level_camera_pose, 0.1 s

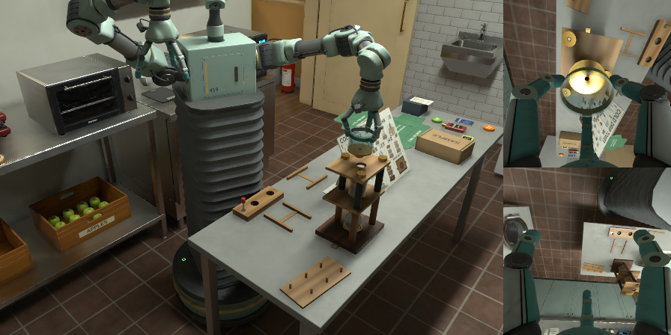R -258 395 1244, 0 100 0, 92 0 38, 142, tips 0 -82 147, 71 41 147, -71 41 147. L 352 600 1234, -1 100 1, -100 -1 4, 72, tips 0 45 147, 39 -23 146, -37 -21 146. Base. Camera 1001, 0 51 86, 100 1 0
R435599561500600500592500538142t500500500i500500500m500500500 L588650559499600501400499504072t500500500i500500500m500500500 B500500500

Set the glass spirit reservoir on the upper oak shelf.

L591653557500600500400500504057t500478494i471518490m527516490
